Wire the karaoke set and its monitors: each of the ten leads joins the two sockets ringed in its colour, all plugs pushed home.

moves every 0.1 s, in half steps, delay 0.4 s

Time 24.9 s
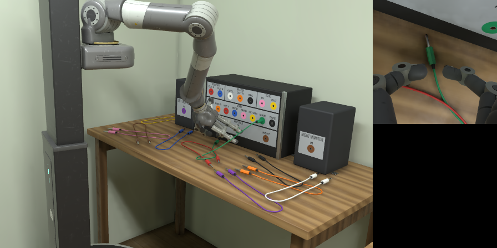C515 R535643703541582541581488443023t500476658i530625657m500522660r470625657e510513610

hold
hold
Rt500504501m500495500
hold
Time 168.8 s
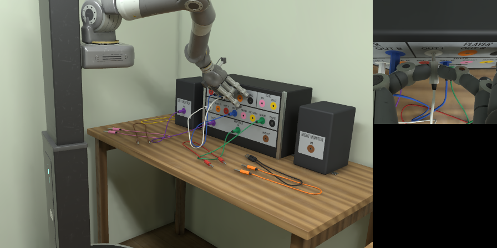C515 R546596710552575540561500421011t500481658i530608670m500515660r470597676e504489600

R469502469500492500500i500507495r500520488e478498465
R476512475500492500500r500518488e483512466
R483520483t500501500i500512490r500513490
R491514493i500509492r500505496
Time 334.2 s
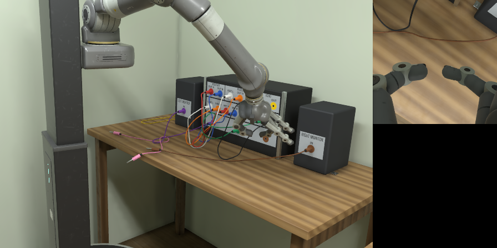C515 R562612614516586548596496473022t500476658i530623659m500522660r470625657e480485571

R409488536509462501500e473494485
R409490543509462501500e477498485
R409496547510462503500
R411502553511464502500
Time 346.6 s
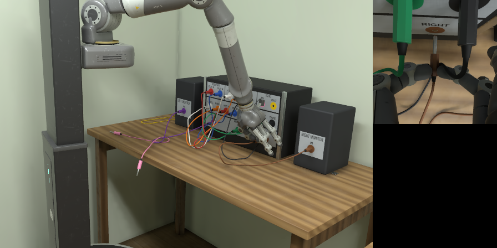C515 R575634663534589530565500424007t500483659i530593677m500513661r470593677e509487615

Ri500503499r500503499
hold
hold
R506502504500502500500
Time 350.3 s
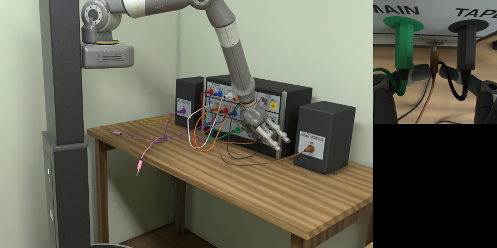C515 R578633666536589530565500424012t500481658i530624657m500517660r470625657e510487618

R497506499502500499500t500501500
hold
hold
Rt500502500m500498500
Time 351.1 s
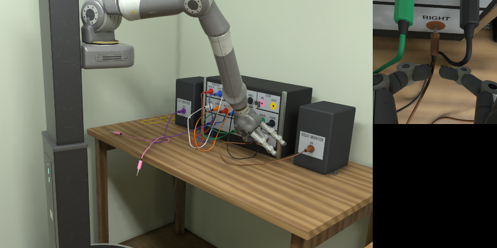C515 R574635662541584536566500425011t500482657i530624657m500517660r470625657e506493603

Rm500495500
Rt500504500m500495500
R506500504t500504500m500494500
R512500510t500500499m500494499
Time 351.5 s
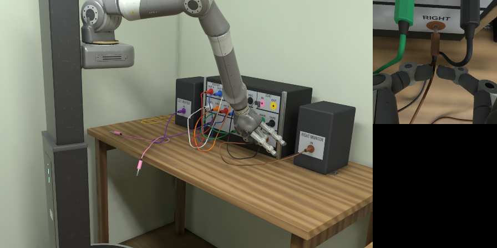C515 R574635662541584536566500425002t500486658i530624657m500511660r470625657e506493603

R516498515t500506496i500498502m500489493r500498502
R522498519t500514491i500494505m500478484r500495504
R526500522t500521486i500493506m500469475r500493506
R526500522i500492506m500469474r500492506
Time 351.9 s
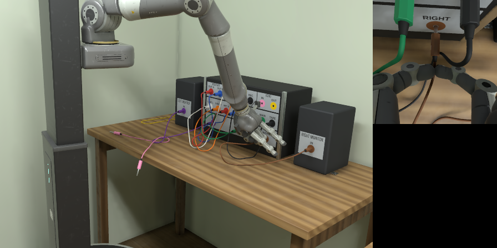C515 R574635662541584536566500425000t500488659i530624657m500508662r470625657e506493604

R520498518i500492506m500469475r500492506
Ri500492506r500492506
Ri500492505r500492505
Ri500492505r500492505
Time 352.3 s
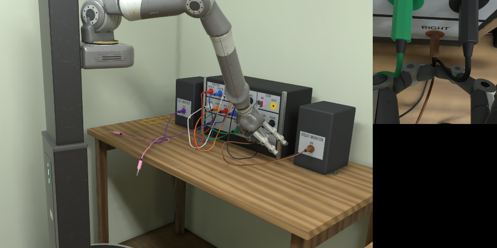C515 R577636665540584536566501425000t500489657i530619662m500508660r470619662e508494607

Ri500492505r500492505
Ri500492505r500492505
Rr500493504
hold
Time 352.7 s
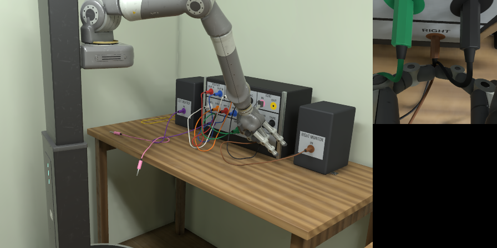C515 R577635665540584536566501425000t500489656i530610668m500507660r470610668e508494607

hold
Rr500498501
hold
hold
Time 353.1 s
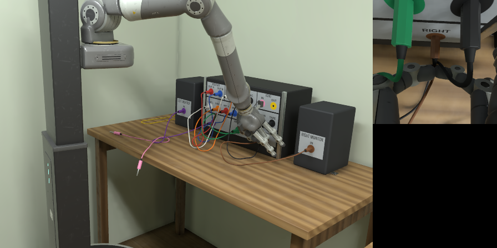C515 R577635665540584536566501425000t500489656i530601674m500507660r470601674e508494607

Rr500499500
hold
Rr500499500
Rr500498501
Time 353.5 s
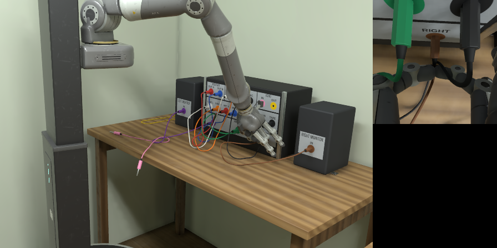C515 R577635665540584536566501425000t500489656i530600675m500508660r470598675e508494607

hold
R510498509t500513492i500505497m500477483r500505497
R501500502t500499498i500513492m500495494r500517491
R497500499t500489501i500522484m500511499r500522486
R497498499t500487501i500519486m500514500r500520486
R488494490501500497500t500487502i500513490m500515502
R473486474t500494501m500507501r500508493
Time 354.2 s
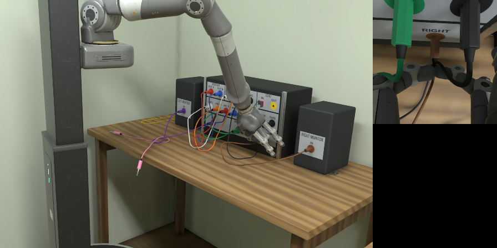C515 R577635665541584536566500425000t500489657i530602673m500508660r470599675e507494606

R463480465503500497500
R461478465503498497500t500501500m500499500
R457472465502492499500
R453464466501488502500
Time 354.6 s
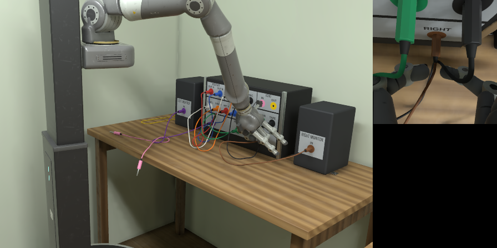C515 R576635664541583536566500425020t500478657i530623659m500520660r470620661e507494604

R448456464498482505500
R445450463494476507500
R445448463492474507500
R447452467492472507500
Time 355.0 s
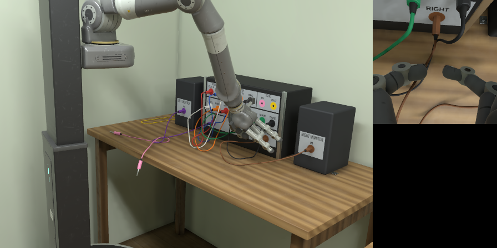C515 R567629656542582538568499427023t500476657i530625657m500522660r470624657e500489593

R452468475496472506500
R458488486497472503500
R459496492497468503500
R454496492496464501500
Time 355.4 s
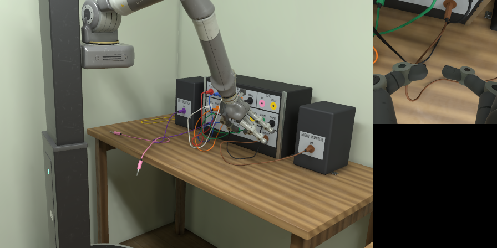C515 R555619648533585541579499438022t500476657i530625657m500522660r470624657e490478585

R452494490496464501500
R452492492494464502500
R457490495494464502500
R457490495496464501500e482498485
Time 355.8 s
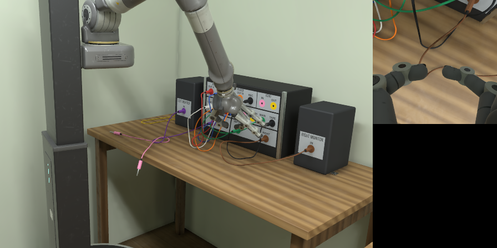C515 R544615644521587544591499458022t500476657i530625657m500522660r470624657e483474579

R456488495496462500500e482498487
R457486495496462500500e487492494
R461486498496464500500e494488500
R462486501496464500500
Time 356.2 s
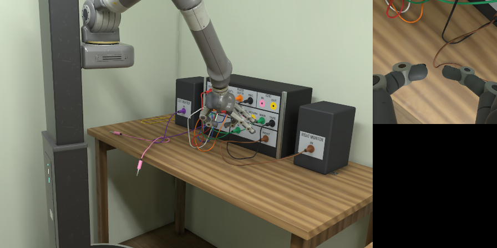C515 R534613642508589544599498485022t500476657i530625657m500522660r470624657e479473576

R462486501497464499500
R461486500498464501500
R464484501496464500500
R467484502497464499500
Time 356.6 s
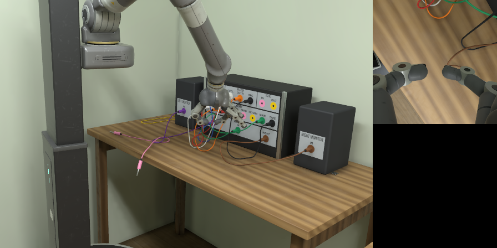C515 R523609641495591542598497517022t500476657i530625657m500522660r470624657e475470574

R467486504497462499500
R467488504497462499500
R470488505497464499500
R471488507500464500500
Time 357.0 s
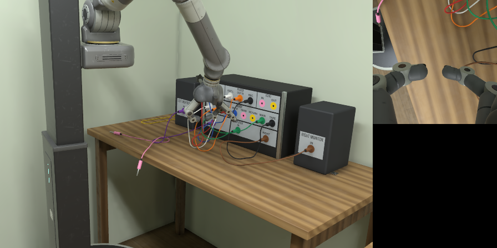C515 R515607641487592537591496541022t500476657i530625657m500522660r470624657e474468575

R471488509500464500500
R473490508499464498500e506494511
R473492508500464500500
R472492511500464500500
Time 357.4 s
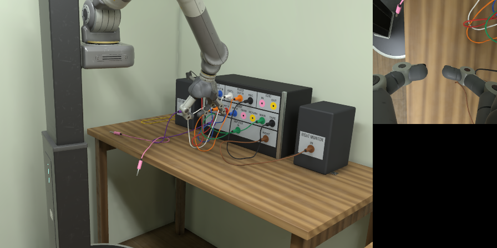C515 R507603642477593530573496568022t500476657i530625657m500522660r470624657e475464578

R474494510500462500500
R474496512500462500500
R474498512500464500500
R475498514500464500500
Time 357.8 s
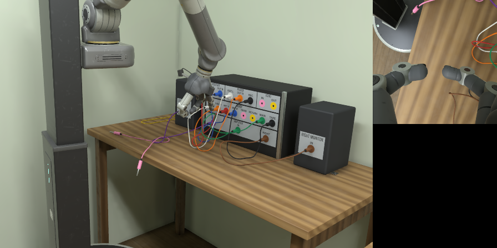C515 R501601643471593524554495584022t500476657i530625657m500522660r470624657e476463580

R473500514500464500500
R473502514500464500500e518502519
R474504516501464502500
R474508516503464501500
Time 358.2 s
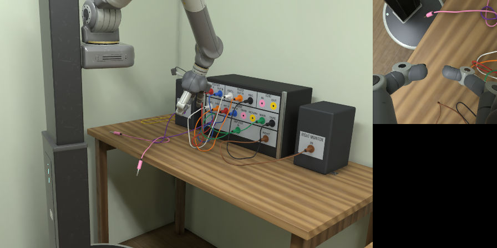C515 R495600645466593515527495596022t500476657i530625657m500522660r470624657e479461585

R475510518502464499500
R471512519500462500500
R469514520500462500500
R472516521500464500500
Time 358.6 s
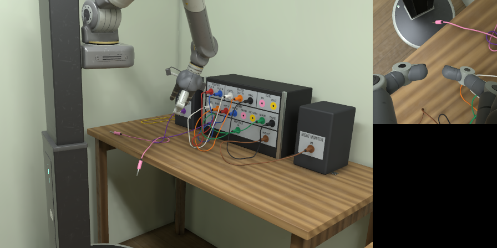C515 R489601648463593505499494600022t500476657i530625657m500522660r470624657e484461590

R470518522500464500500
R468522523502464499500e533518543
R467526525502464499500e535524542
R464528524502464499500
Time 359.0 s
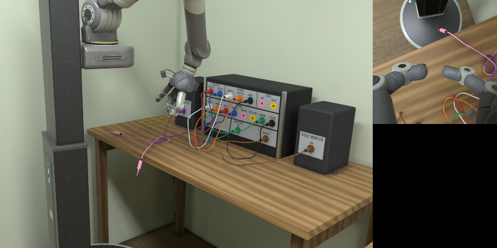C515 R483604652463593495470493595022t500476657i530625657m500522660r470624657e490461598

R465530526502464499500
R465532526502464499500
R462536525500464500500
R461542527502464499500e537546576
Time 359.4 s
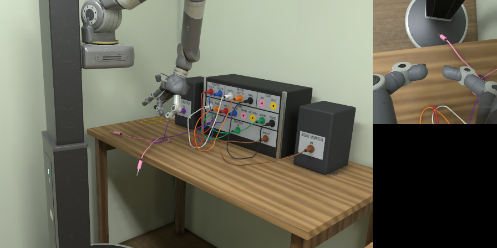C515 R476609657466593486445493583022t500476657i530625657m500522660r470624657e498465608

R459552528502462499500e538558578
R460558526502464499500
R467560519502472499500
R477558513502482499500
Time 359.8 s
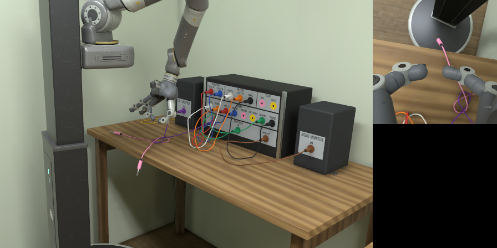C515 R467618663472593477421492561022t500476657i530625657m500522660r470624657e508475627

R487536505
hold
R500500500
hold
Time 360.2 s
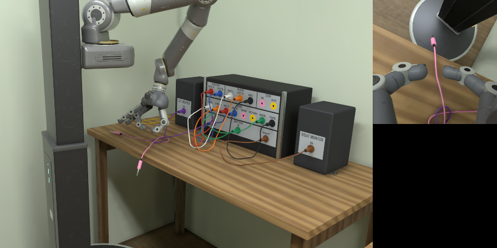C515 R460629668478593472410492542022t500476657i530625657m500522660r470624657e513486641

R501502502
R501518502500498500500
R501540502
R500554506500498500500e507554514
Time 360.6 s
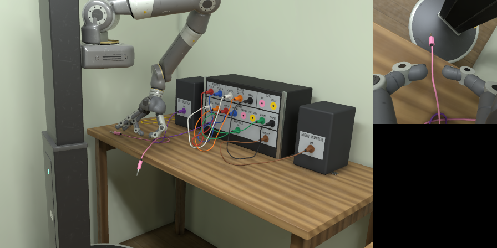C515 R458634668479594472408492539022t500476657i530625657m500522660r470624657e514491645

R500558506500498500500e507558512
R500548504
R501534502
R500528500
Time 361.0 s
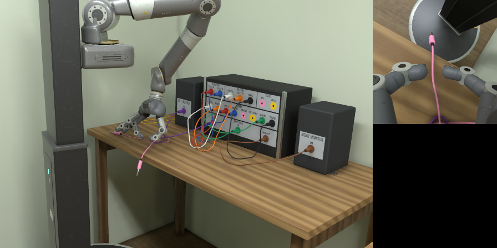C515 R458640669480594471408491538022t500476657i530625657m500522660r470624657e515498648

R500524500
R500514500
Rt500499501
Rt500499502
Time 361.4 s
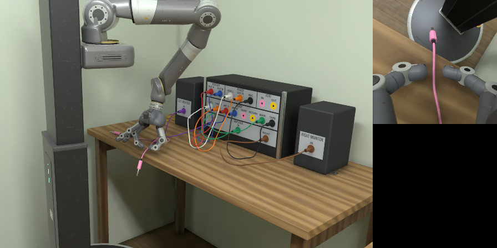C515 R458650670480594471408491537022t500476657i530625657m500522660r470624657e516507650

hold
Rt500501502m500497500
Rt500503502m500495500
Rm500495500
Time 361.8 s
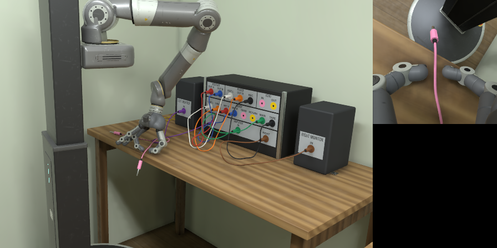C515 R458652670480594471408492537021t500477656i530625657m500522660r470624657e516508650

Rt500503501m500495500
Rt500503501m500495500
Rm500495500
Rt500503501m500495500
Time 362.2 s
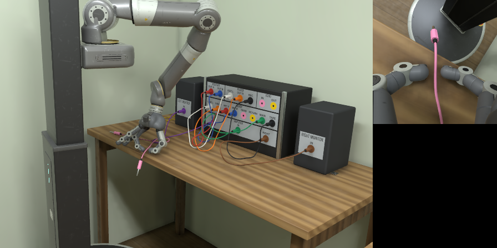C515 R458652670480594471408492537016t500479657i530625657m500518660r470624657e516508650

Rt500503501m500495500
Rt500503501m500495500
Rt500503501m500495500
R497504499t500503501m500494500
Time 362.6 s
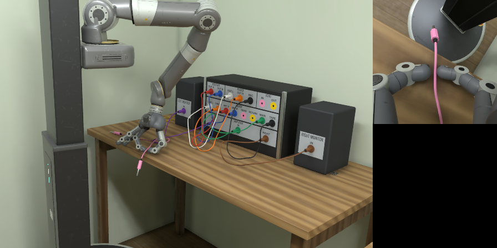C515 R458652670480594471408492537008t500482657i530625657m500512660r470624657e516508650

Rt500504501
Rt500502499m500495497
Rt500510494i500497503m500482488r500496503
Rt500517489i500493506m500472478r500494505
